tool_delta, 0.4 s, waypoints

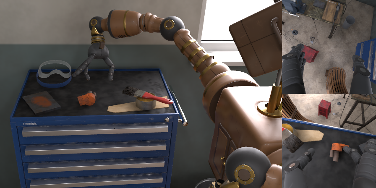R -148 629 1286, 9 78 -62, -93 -15 -32, 79, tips 0 -49 145, 23 100 132, 0 47 147, -23 102 129. L 84 577 413, -50 86 -10, -31 -7 95, 126, tips 0 76 145, 23 -74 147, 0 -74 147, -23 -74 147. Camera 744, 2 48 88, 100 -5 0

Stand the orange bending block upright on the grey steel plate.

R469528515483500516501t500499500i500504496m500500500r500500500 L500500500
